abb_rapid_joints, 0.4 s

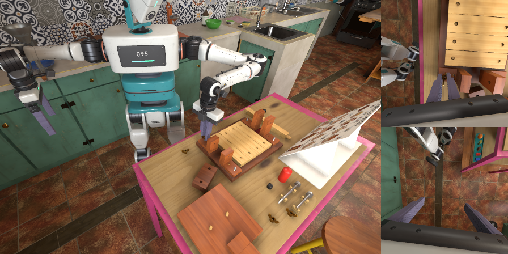R joints 103 85 -88 121 -81 102 -77, 340 -390 175, 0 0 -100, 92 40 0, 128. L joints 81 61 -83 119 86 -91 8, 395 260 80, 0 0 -100, 76 65 0, 15. Torso joints 382. Base. Camera 970 121 678, -73 9 -68, 11 99 1
T_ROB_R: MoveAbsJ [103.2,85.2,-88.3,121.0,-81.4,102.2,-76.8], vmax, fine, tool0;
T_ROB_R: g_MoveTo 128.0;
T_ROB_L: MoveAbsJ [81.1,60.8,-83.1,118.6,85.9,-91.4,8.2], vmax, fine, tool0;
T_ROB_L: g_MoveTo 14.8;
Set_torso [382.1];
Set_base [0.0,0.0,0.0];

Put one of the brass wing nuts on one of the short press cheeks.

T_ROB_L: MoveAbsJ [80.0,60.8,-83.6,118.6,84.6,-90.2,8.2], vmax, fine, tool0;
T_ROB_L: g_MoveTo 0.0;
Set_base [0.1,0.0,0.0];
